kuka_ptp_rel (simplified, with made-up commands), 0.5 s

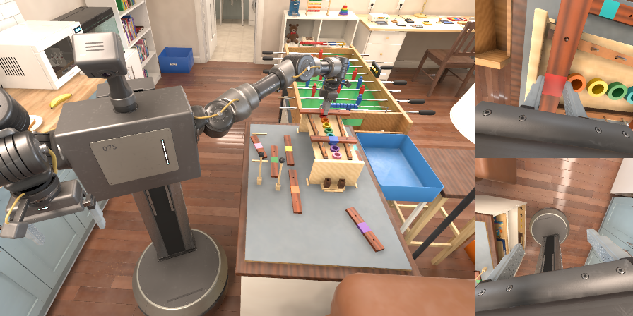R joints 139 25 -94 126 -75 46 -165, 358 -146 381, 0 0 -100, 0 -100 0, 110. L joints 51 116 -125 38 -43 64 -77, -154 872 175, 1 -1 -100, 92 -38 2, 33. Torso joints 747. Base. Camera 764 92 866, -70 24 -67, 33 95 0

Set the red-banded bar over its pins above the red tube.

L: PTP_REL {A1 0.48, A2 -0.15, A3 -0.39, A4 0.02, A5 0.17, A6 -0.27, A7 0.17}
L: GRIP(48.1)
